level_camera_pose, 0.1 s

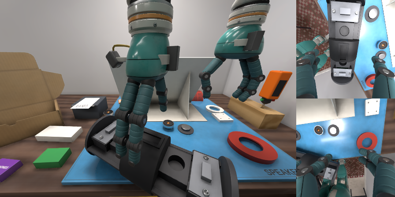R 201 92 252, 0 100 -1, 100 0 -7, 66, tips 0 -42 145, 12 41 147, -12 41 147. L 5 121 166, 1 100 0, 46 -1 89, 126, tips 0 75 145, 12 -73 146, -12 -74 146. Base. Head -9 23. Camera 1077, 0 39 92, 100 0 0
R550523313500600499600500493066t500500500i500500500m500500500 L501530292501600500546499589126t500500500i500500500m500500500 B500500500 E500500

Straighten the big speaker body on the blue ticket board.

Ri500501500 L501531291501600500546499589126t500496502i500502501m500503501
